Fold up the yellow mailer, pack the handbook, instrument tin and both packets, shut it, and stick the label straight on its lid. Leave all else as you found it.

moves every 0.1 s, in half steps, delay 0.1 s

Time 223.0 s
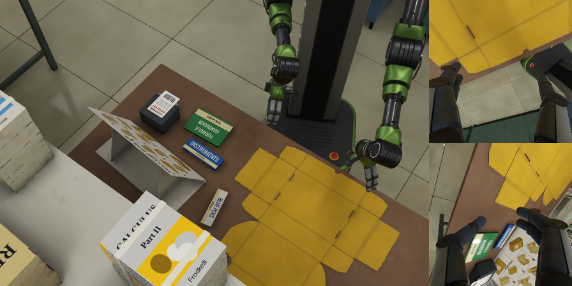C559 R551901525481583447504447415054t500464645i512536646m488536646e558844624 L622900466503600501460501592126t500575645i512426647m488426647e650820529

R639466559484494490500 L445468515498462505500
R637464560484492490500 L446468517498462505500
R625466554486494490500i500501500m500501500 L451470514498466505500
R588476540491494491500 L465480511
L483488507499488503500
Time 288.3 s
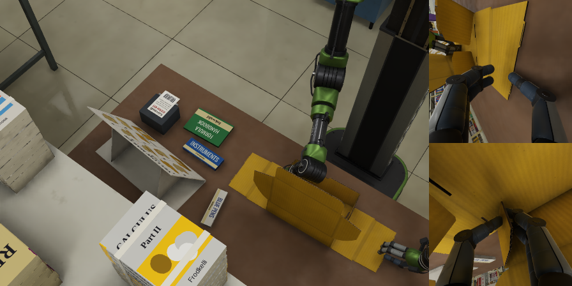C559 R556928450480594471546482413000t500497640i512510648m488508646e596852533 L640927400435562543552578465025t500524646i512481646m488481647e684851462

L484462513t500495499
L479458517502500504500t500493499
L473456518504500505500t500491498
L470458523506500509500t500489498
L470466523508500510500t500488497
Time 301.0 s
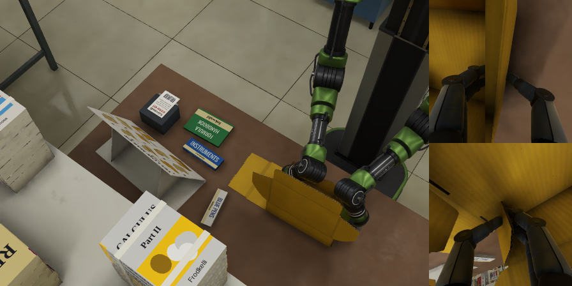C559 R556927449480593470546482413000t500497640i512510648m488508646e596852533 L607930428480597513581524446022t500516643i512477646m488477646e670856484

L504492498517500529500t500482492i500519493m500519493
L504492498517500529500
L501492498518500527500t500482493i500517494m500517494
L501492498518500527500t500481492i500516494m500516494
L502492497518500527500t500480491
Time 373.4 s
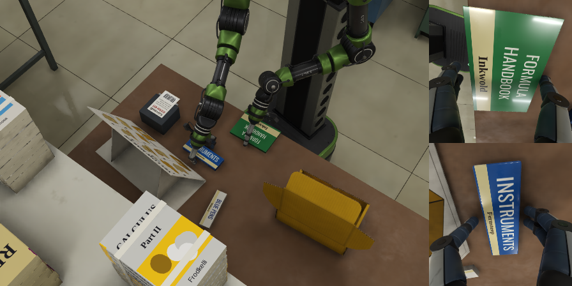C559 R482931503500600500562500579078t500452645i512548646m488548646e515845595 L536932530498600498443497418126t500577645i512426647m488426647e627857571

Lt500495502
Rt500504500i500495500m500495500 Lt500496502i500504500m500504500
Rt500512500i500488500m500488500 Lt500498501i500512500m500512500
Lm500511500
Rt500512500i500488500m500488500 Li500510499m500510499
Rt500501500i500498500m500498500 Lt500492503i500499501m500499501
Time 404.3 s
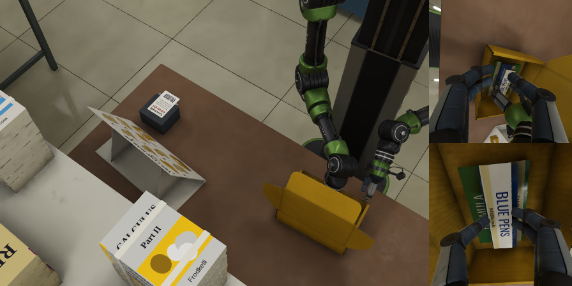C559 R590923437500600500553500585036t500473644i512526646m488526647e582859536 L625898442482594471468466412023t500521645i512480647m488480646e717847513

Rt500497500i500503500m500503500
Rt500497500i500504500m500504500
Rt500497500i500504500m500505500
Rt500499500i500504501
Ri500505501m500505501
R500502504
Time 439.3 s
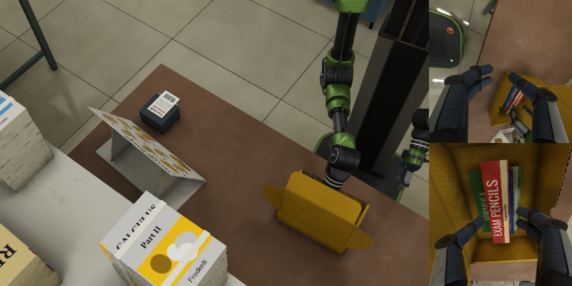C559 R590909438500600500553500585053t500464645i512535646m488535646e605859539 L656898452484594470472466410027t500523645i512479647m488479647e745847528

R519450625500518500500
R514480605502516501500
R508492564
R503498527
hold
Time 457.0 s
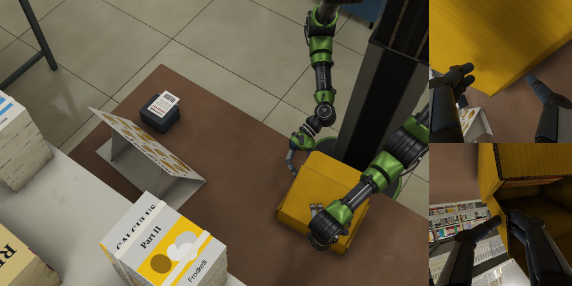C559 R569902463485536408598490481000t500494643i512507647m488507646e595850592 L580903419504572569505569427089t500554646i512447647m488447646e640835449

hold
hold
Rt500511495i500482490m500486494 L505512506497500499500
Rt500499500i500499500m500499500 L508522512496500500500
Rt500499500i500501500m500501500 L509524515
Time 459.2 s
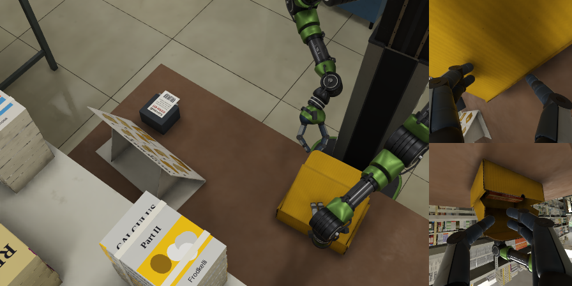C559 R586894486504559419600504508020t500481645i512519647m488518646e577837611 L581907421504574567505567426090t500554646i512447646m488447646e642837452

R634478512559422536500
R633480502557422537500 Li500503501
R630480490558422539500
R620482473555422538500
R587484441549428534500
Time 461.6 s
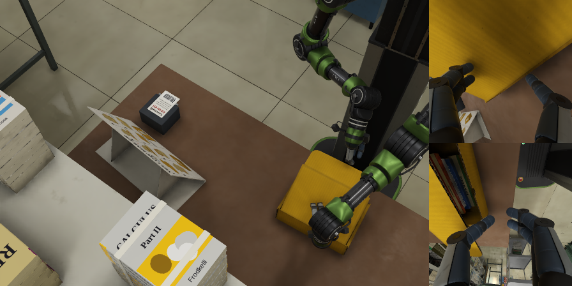C559 R616890472513597482553509584020t500481645i512519647m488518646e585857574 L581907421505574567506567426089t500554646i512447646m488447646e642838452

R493540486485500509500t500496501 L504504505
R489550481481500511500t500494502
R483552473478500515500t500493502
R479550464475500516500t500492502 Li500503501
R476542458473500517500t500491502 L504506505
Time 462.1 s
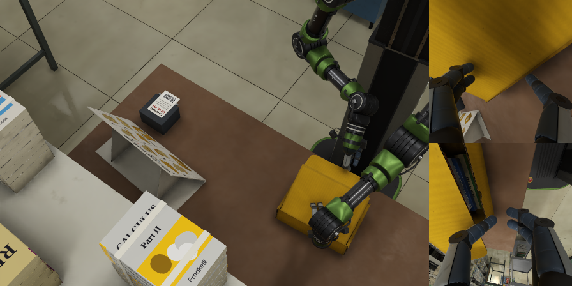C559 R614897468507596473552520583016t500485644i512519647m488518646e583856576 L581907421505574567506567426089t500554646i512447647m488447646e642837452

R472536454473500517500t500491502
R470526450475500516500t500492502 L503506505
R469518448476500515500t500492502
R472506454477500513500
R478498462479500512500 L502506504496500502500
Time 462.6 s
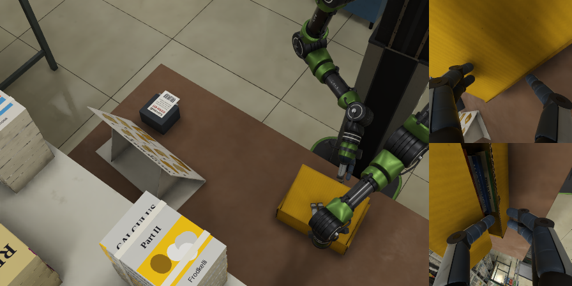C559 R608904459497590457549539578020t500481645i512519647m488518646e584856576 L582908421505574567506567426090t500554646i512447647m488447646e642837452

R486484475481500511500
R495472489483500510500 L503504505
R502466499483500510500
R504466505485500509500 Li500506501
R505474506488500508500t500496501
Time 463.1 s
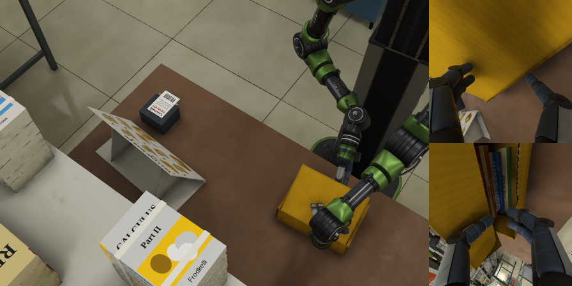C559 R605902454490583446546552572022t500479646i512519647m488518646e584856576 L582908421505574567506567426090t500554646i512446646m488447646e642837452

hold
hold
Rt500497501 Li500506501
hold
hold
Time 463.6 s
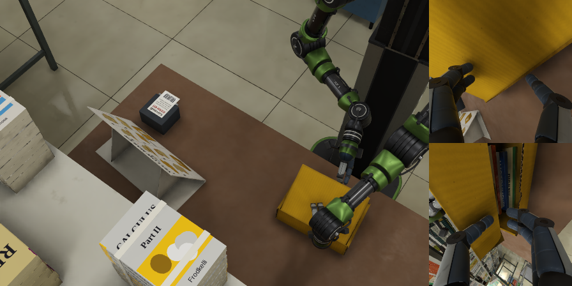C559 R605898454488580442544557569022t500480646i512519647m488518646e582856576 L582908421505574567506567426090t500554646i512446646m488447646e642837452

R506520508496498502500 L502510510485502500500i500507501
R509538515494498505500t500497501 L504514514474502501500
R513552518490500507500 L503516516468502502500
R512554516490500507500 L501516517468502502500
R511552515491500504500 L500518515470502501500
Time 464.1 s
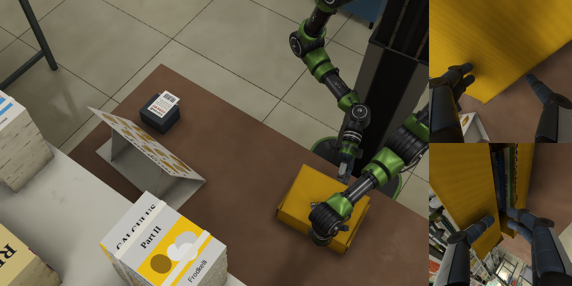C559 R606903456486578439543560568020t500481646i512519647m488518646e581855577 L582909422505580560505560420090t500554646i512446646m488447646e644841456

R509552514493500503500 L500518515471502500500i500508501
R508546512 L501518513471502500500
R507540510 L501516513474500501500
R503526507t500495500 L501514511480500500500
R503514505 L501514506
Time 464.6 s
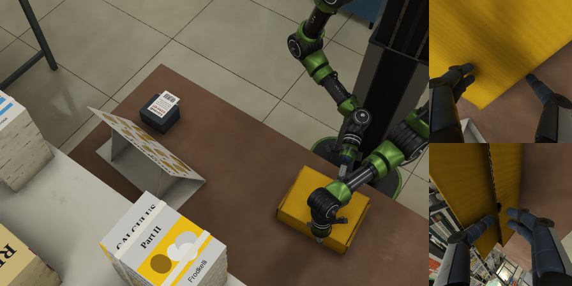C559 R608913458484575436541564565019t500482646i512519647m488518646e580856575 L582911423506589545503545411089t500554646i512447646m488447646e648846463

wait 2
Rt500494502 L500510504
hold
Li500507502
hold
L500508504494498501500
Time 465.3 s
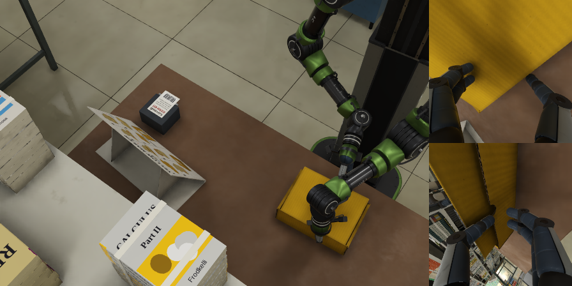C559 R608914459484575436541564565020t500481645i512519647m488518646e579856574 L582912423507590542503542409089t500554646i512447646m488447646e649847465

Rt500494502 L498510505485498500500
R500496500 L495512509474498501500
R508484512 L496516511465500501500
R516470525 L500518513463502502500
R525458539 L503518512465502501500
R527456545t500501500 L502516510470502501500i500503501
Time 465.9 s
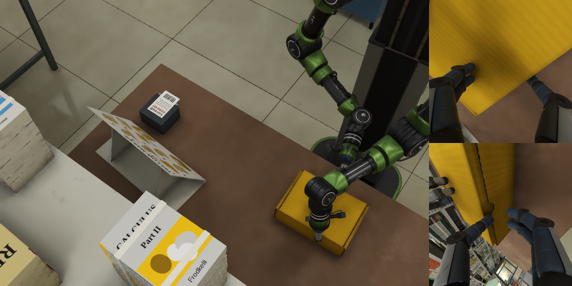C559 R609913460484575436541564565024t500478646i512519647m488518646e578856575 L581914424507595529503529404088t500554646i512450647m488447646e651849469

R528454546t500504499 L503514507476500500500
R527456543 L504514509480500500500i500502501
R519468531t500503499 L504500509i500501501
L503476507m500501501
L503440507i500500501
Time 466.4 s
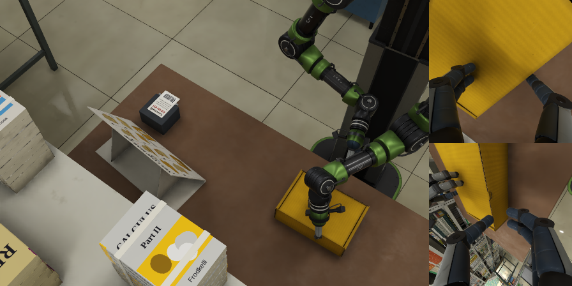C559 R614904468484575436541564565021t500480646i512519647m488518646e571854575 L581913424506598517502517401088t500554646i512450647m488447646e653851473

L502406504i500498500
L504414503i500497499
L504446503
Li500498499
hold
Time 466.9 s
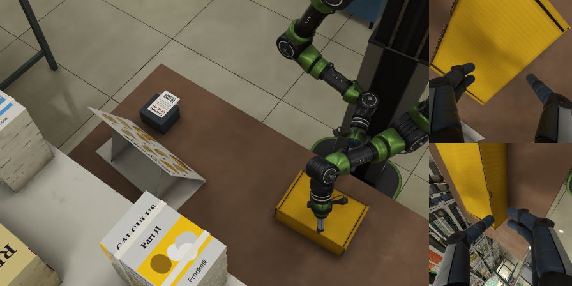C559 R614903469484575436541564565021t500481646i512519647m488518646e570854575 L582901425506599513502513401089t500554646i512448647m488447647e654852474

hold
hold
hold
hold
L504498503
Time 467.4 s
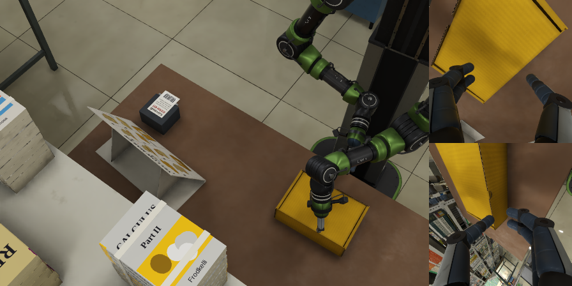C559 R614903469484575436541564565021t500481646i512519647m488518646e570854575 L581900425506599513502513401090t500554646i512447647m488447647e654852474

hold
hold
L503498501
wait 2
Rt500497500i500502500m500503500 L504484485486506507500t500492500i500508500m500508500
L503470470471512514500t500488500i500512500m500511500
Ri500502500 L503470470471512514500t500489500i500512500m500511500
Lt500488500i500512500m500511500
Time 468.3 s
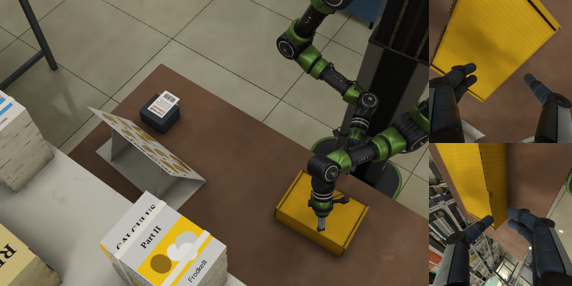C559 R614903469484575436541564565024t500479646i512520647m488520646e570854575 L581898423504600508500508400077t500548646i512453647m488453647e656853475

Lt500488500i500512500m500512500
Lt500488500i500512500m500512500
L500498500t500488500i500512500m500512500
Lt500489500i500511500m500512500
Lt500490497i500507498m500508498
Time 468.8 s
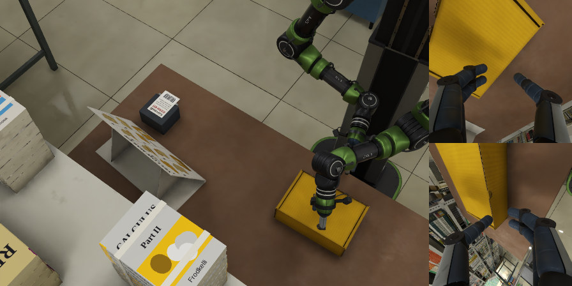C559 R614903469484575436541564565026t500478646i512521647m488521646e570854575 L582896420500600500496500400042t500530646i512471647m488470647e658854477

Lt500496500i500503500m500504500
Lt500492498i500506499m500506499 B499499501
Lt500500501i500501501m500501501 B492495505
Lt500494498i500505499m500506499 B480486513
Lt500503501i500499500m500499500 B467477520
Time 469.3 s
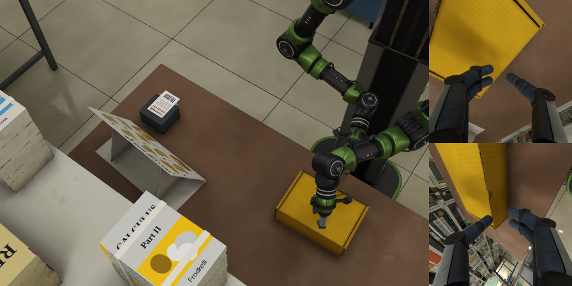C559 R615904470485575436541564565026t500478646i512521647m488521646e570854575 L582896421500600500497500400021t500519644i512480646m488480646e658854478

B460472524
Li500498501 B461473524
B469478519
B482488511
R501504485
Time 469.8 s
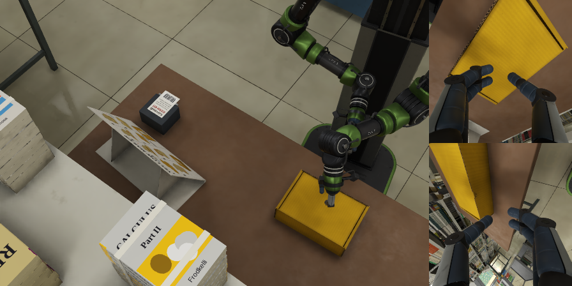C559 R619903491490574434536565567026t500478646i512521647m488521646e565854591 L590895440500600499504499400025t500521645i512479646m488479646e662854501

hold
hold
hold
hold
hold
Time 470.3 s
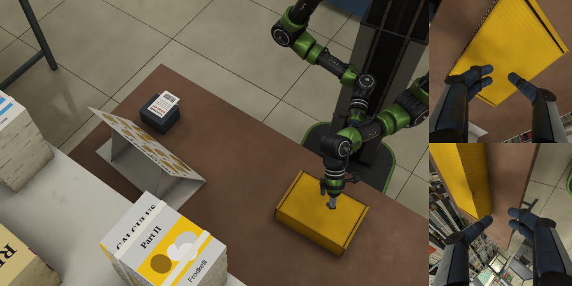C559 R619904489490575435536564569026t500478646i512521647m488521646e565854591 L591896438500600500505500400025t500521645i512479647m488479646e662854502

hold
hold
hold
hold
hold
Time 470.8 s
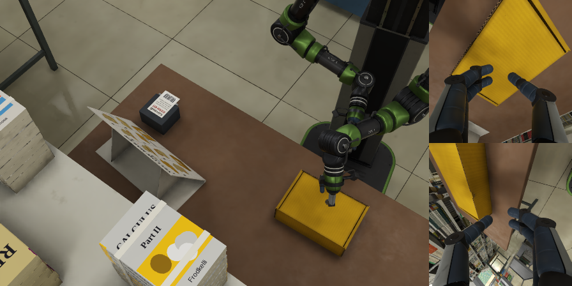C559 R619903491490575435536564568026t500478646i512521647m488521646e565854592 L590896439500600500505500400025t500521645i512479647m488479646e662854502

hold
hold
E498500
E483496
E456490
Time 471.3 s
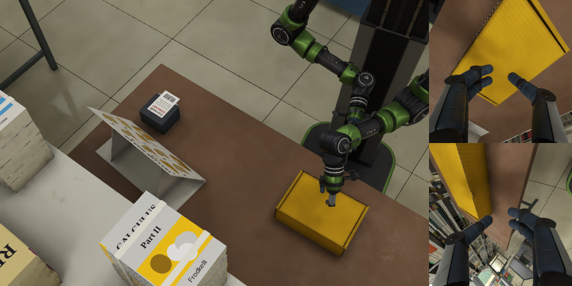C559 R619903491490575435536564568026t500478646i512521647m488521646e565854592 L590896439500600499505499400025t500521645i512479647m488479646e662854502

E423482
E391475
E366469
E350465
E344464
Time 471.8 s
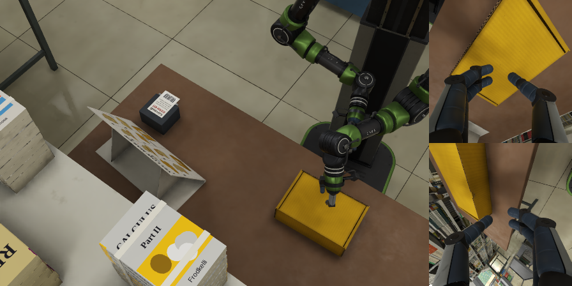C559 R619903491490575435536564568026t500478646i512521647m488521646e565854592 L590896439500600500505500400025t500521645i512479647m488479646e662854502

E350465
E367469
E394476
E429484
hold
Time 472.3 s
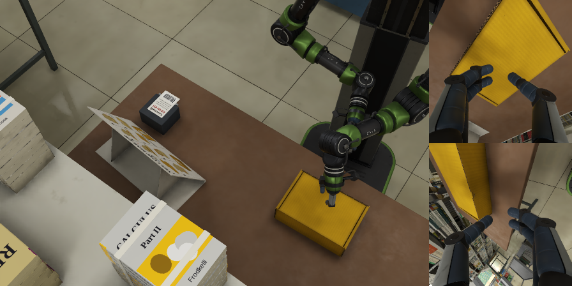C559 R619903491490575435536564568026t500478646i512521647m488521646e565854592 L590896439500600500505500400025t500521645i512479647m488479646e662854502

hold
hold
hold
hold
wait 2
R455498515511526485500
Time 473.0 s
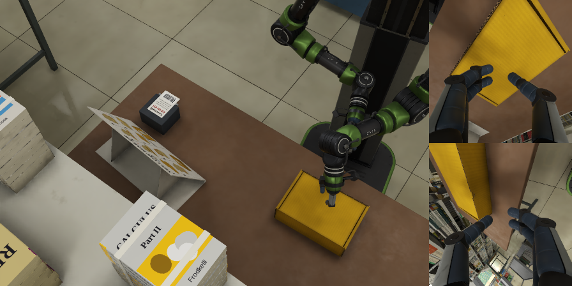C559 R619903491490575435536564568026t500478646i512521647m488521646e565854592 L590896439500600500505500400025t500521645i512479647m488479646e662854502

R408496528524552472500
R366494539534574462500
R355492546535582458500
R351492552533586458500
R351492554531590458500
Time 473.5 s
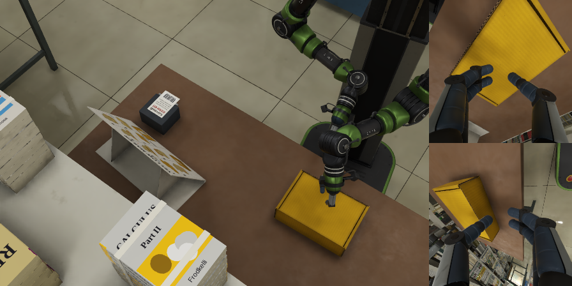C559 R601903496486586451566546560026t500478646i512521647m488521646e568852600 L590896439500600500505500400025t500521645i512479647m488479646e662854502

R351492556527590458500
R353492556523590460500
R353492556517588461500
R356492558513588461500
R354494560509586461500
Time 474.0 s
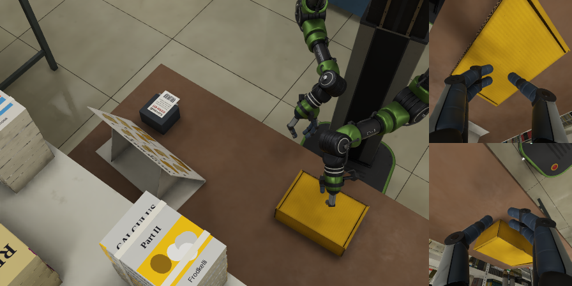C559 R572902507491596475598513515026t500478646i512521647m488521646e590852609 L590896439500600500505500400025t500521645i512479647m488479646e662854502

R354492562503584460500
R352494568497582460500
R351494572489582461500
R351494578481580461500
R351494582472578464500
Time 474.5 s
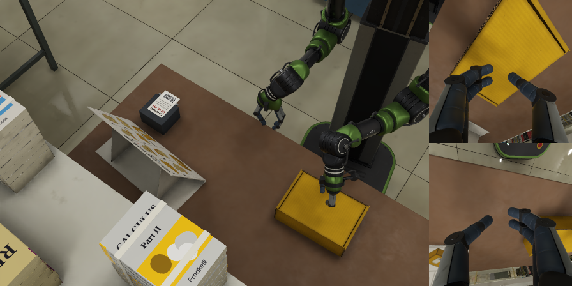C559 R544902519507597478590485460026t500478646i512521647m488521646e609856591 L590896439500600500505500400025t500521645i512479647m488479646e662854502

R354494588462574468500
R356494592452574473500
R358494596444572478500
R360496598441572482500
R362496597437570486500
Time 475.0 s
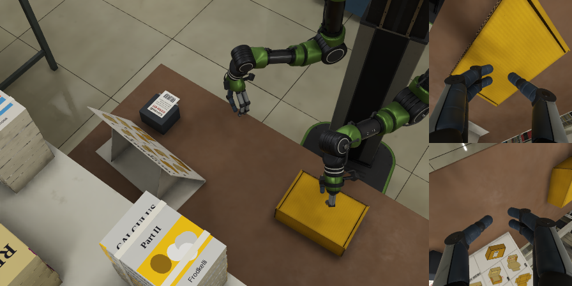C559 R515901534510585448553451431026t500478646i512521647m488521646e601860572 L590896439500600500505500400025t500521645i512479647m488479646e662854502

R366496597433568490500
R368496599429568493500
R372496599427570495500
R374496599425570495500
R376494597425570495500
